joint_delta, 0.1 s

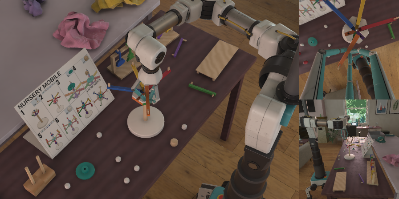R joints 86 24 -81 103 -99 100 45, 456 6 273, 9 -6 -99, -84 -54 -4, 5, tips 0 -13 199, 4 6 197, -4 6 197. Torso joints 400. Base. Camera -58 869 1574, 31 -53 -79, -87 -50 -1

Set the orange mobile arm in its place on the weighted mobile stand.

R491494524443507491642544t500539481i472471480m528470479 B500500500
